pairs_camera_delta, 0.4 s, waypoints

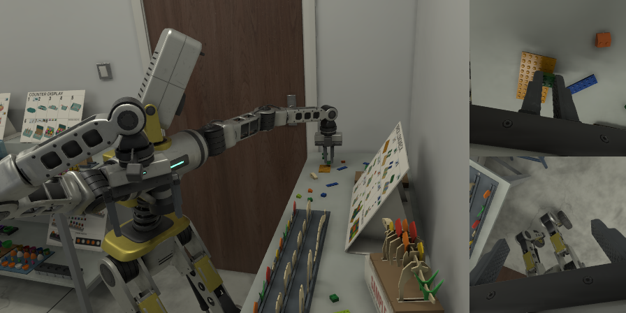R -168 124 741, 10 94 34, -90 23 -38, 110. L 406 15 1640, 10 93 34, 95 1 -30, 15. Base. Camera 651, -10 -93 -34

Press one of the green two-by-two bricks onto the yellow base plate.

R: position x=+0 y=+0 z=+1 | L: position x=+0 y=+9 z=+2 rotation rx=-0.1 ry=-0.2 rz=+0.0 grip=-15 | base forward=+0 left=+0 turn_left=+0.0
